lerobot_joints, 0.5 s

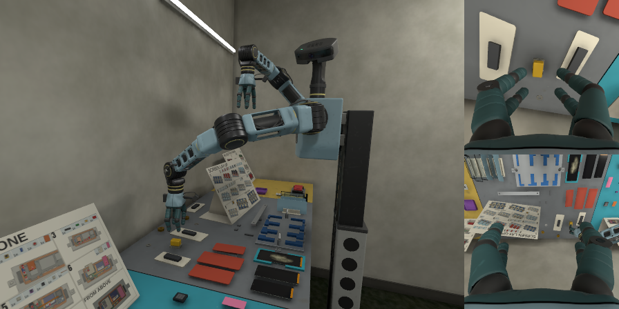R joints 139 10 -95 84 138 -98 -14, 348 30 573, 0 0 -100, 0 100 0, 112, tips 19 -66 131, 19 66 131, -19 66 131, -19 -66 131. L joints 82 37 -118 63 99 -58 -52, 549 300 98, -1 0 -100, -23 97 0, 44, tips 19 30 131, 19 -30 131, -19 -30 131, -19 30 131. Torso joints 835. Base. Camera 58 1127 521, 30 -94 -15, -95 -31 2
{"right_j1.pos": 139.4, "right_j2.pos": 9.8, "right_j3.pos": -95.4, "right_j4.pos": 84.1, "right_j5.pos": 138.1, "right_j6.pos": -98.4, "right_j7.pos": -14.5, "right_grip.pos": 100, "right_thumb_x.pos": 18.6, "right_thumb_y.pos": -65.9, "right_thumb_z.pos": 131.2, "right_index_x.pos": 18.6, "right_index_y.pos": 65.7, "right_index_z.pos": 131.2, "right_middle_x.pos": -18.6, "right_middle_y.pos": 65.7, "right_middle_z.pos": 131.2, "right_ring_x.pos": -18.6, "right_ring_y.pos": -65.7, "right_ring_z.pos": 131.2, "left_j1.pos": 81.9, "left_j2.pos": 37.3, "left_j3.pos": -117.6, "left_j4.pos": 63.2, "left_j5.pos": 99.4, "left_j6.pos": -58.4, "left_j7.pos": -51.9, "left_grip.pos": 39, "left_thumb_x.pos": 18.6, "left_thumb_y.pos": 30.1, "left_thumb_z.pos": 131.0, "left_index_x.pos": 18.6, "left_index_y.pos": -30.1, "left_index_z.pos": 131.1, "left_middle_x.pos": -18.6, "left_middle_y.pos": -30.2, "left_middle_z.pos": 131.1, "left_ring_x.pos": -18.6, "left_ring_y.pos": 30.1, "left_ring_z.pos": 131.1, "t1.pos": 834.7, "forward.pos": 0.0, "left.pos": 0.0, "turn_left.pos": 0.0}

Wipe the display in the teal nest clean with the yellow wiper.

{"right_j1.pos": 139.4, "right_j2.pos": 9.8, "right_j3.pos": -95.4, "right_j4.pos": 84.0, "right_j5.pos": 138.1, "right_j6.pos": -98.4, "right_j7.pos": -14.5, "right_grip.pos": 100, "right_thumb_x.pos": 18.6, "right_thumb_y.pos": -65.8, "right_thumb_z.pos": 131.2, "right_index_x.pos": 18.6, "right_index_y.pos": 65.7, "right_index_z.pos": 131.2, "right_middle_x.pos": -18.6, "right_middle_y.pos": 65.7, "right_middle_z.pos": 131.2, "right_ring_x.pos": -18.6, "right_ring_y.pos": -65.7, "right_ring_z.pos": 131.2, "left_j1.pos": 79.6, "left_j2.pos": 35.1, "left_j3.pos": -116.4, "left_j4.pos": 59.5, "left_j5.pos": 99.5, "left_j6.pos": -57.7, "left_j7.pos": -59.1, "left_grip.pos": 39, "left_thumb_x.pos": 18.6, "left_thumb_y.pos": 30.2, "left_thumb_z.pos": 131.2, "left_index_x.pos": 18.6, "left_index_y.pos": -30.6, "left_index_z.pos": 131.6, "left_middle_x.pos": -18.6, "left_middle_y.pos": -30.6, "left_middle_z.pos": 131.5, "left_ring_x.pos": -18.6, "left_ring_y.pos": 30.5, "left_ring_z.pos": 131.6, "t1.pos": 834.7, "forward.pos": 0.0, "left.pos": 0.0, "turn_left.pos": 0.0}
